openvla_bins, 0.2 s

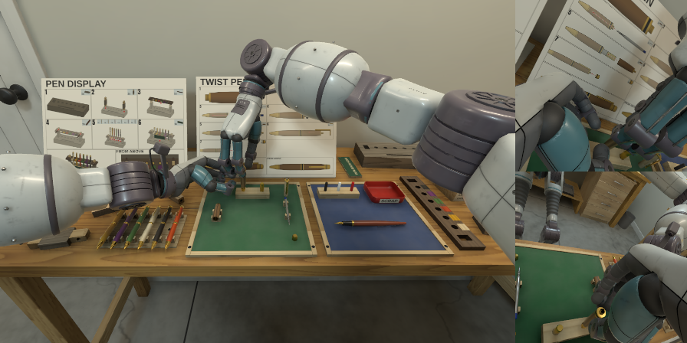R -36 -15 628, 1 85 53, -57 44 -69, 21, tips 22 37 153, 34 78 155, 9 79 154. L -59 27 656, 91 30 28, 12 44 -89, 13, tips 24 -34 134, 26 -81 136, 8 -54 93. Base. Head 0 32. Camera 418, 0 -84 -53

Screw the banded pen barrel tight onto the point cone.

128 128 129 128 128 128 34 128 131 128 128 125 128 128 126 128 128 128 128 128 128 128 29 128 128 128 128 128 128 128 128 128 128 128 128 128 128
